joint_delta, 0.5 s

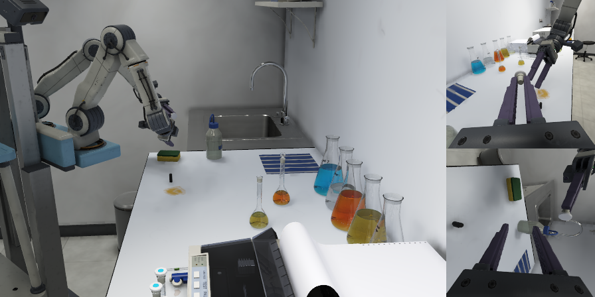R joints 69 25 136 66 65 -58, 556 -345 174, 70 49 -52, 52 14 84, 47. L joints -29 44 97 94 74 39, 621 -267 241, -27 -95 -18, -96 28 0, 11. Torso joints 779. Camera -546 -1589 684, 71 63 -32, 66 -75 -1

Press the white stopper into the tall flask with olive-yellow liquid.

R513598432500712375500 L500500500500500501489
